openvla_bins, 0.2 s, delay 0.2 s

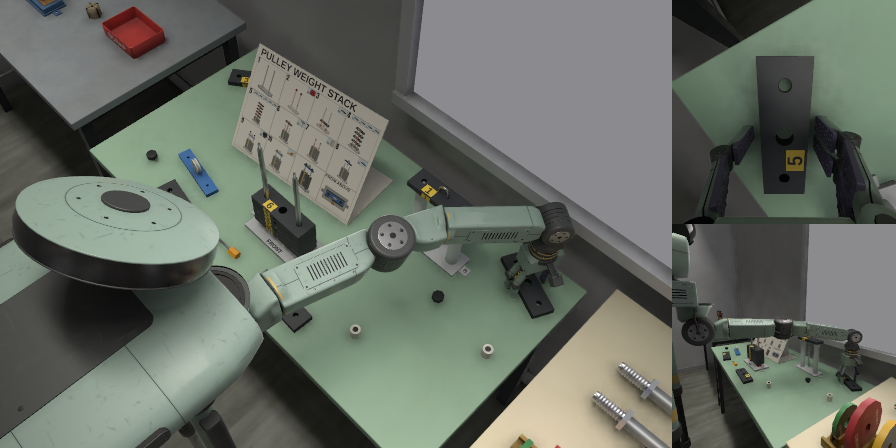R 456 139 1604, 1 57 82, -95 25 -16, 75. Base. Camera 1418, -1 -57 -82

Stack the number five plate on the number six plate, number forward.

128 128 128 128 128 128 72 128 128 128
